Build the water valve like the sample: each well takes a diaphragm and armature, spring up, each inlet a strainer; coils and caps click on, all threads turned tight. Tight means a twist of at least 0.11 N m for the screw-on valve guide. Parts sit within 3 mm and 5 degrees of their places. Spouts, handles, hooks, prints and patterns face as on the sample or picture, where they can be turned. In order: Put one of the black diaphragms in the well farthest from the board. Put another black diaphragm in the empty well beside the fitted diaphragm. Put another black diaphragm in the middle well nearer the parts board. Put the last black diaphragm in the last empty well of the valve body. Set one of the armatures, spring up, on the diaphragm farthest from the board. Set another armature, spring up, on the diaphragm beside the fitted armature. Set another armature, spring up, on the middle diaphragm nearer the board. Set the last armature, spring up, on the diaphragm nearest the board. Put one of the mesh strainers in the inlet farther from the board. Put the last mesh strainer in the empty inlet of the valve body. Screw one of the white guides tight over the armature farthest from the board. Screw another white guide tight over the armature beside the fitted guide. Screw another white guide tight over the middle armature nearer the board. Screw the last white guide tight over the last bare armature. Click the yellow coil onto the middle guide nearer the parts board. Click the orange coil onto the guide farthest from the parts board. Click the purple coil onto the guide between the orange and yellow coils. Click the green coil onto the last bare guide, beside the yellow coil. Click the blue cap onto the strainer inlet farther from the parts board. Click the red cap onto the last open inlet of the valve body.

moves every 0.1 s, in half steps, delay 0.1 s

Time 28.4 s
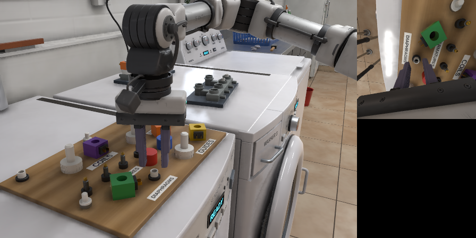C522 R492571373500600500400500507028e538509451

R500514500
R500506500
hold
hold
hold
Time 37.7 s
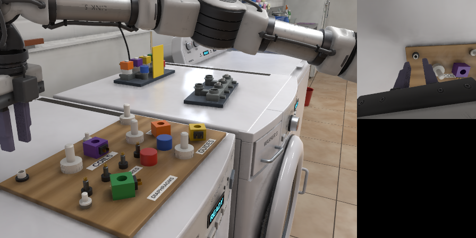C522 R433561371494600502530500595028e520512406

hold
hold
hold
R500512497
R500528494
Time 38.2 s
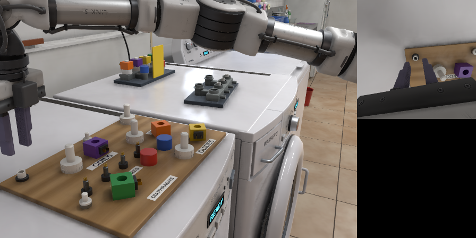C522 R433562371493600503533500595028e520513406

R500544494
R500548497
R501540499
R501528501500500500481
R500514500
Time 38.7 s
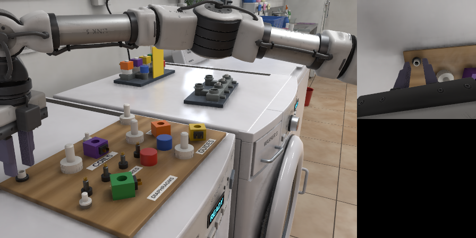C522 R433572370493600503533500595028e519517408

R500506500
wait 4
R500500500500500500496
hold
hold
R500486500500500500504
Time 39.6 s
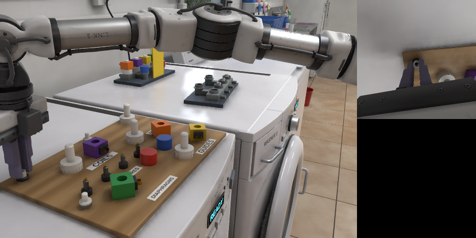C522 R433574370493600503533500595013e519517408

R503468503
R512452516
R526448533
R542452554
R557462570499500499500
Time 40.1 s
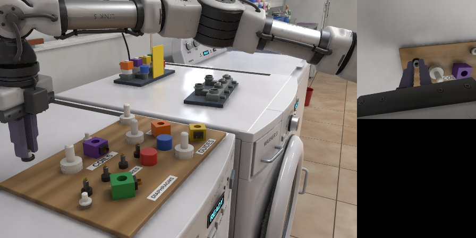C522 R437564375493600503533500595013e521512413

R567474583
R571484587
R572494588
R574498587e564492600
R574500587e564508597
